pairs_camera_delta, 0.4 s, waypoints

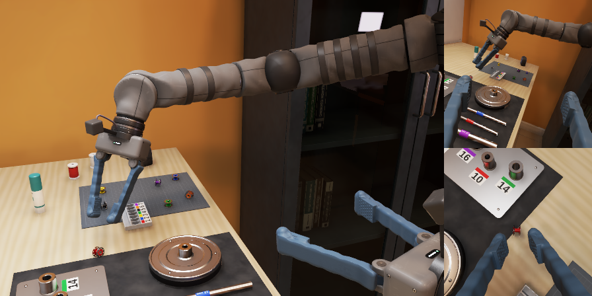R -233 129 814, -25 96 -9, -93 -21 30, 29. L 133 94 525, -55 -23 80, 83 -26 49, 124. Camera 493, 0 -93 -36

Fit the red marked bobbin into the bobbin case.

R: position x=-14 y=+26 z=-19 rotation rx=-1.9 ry=+14.3 rz=+0.7
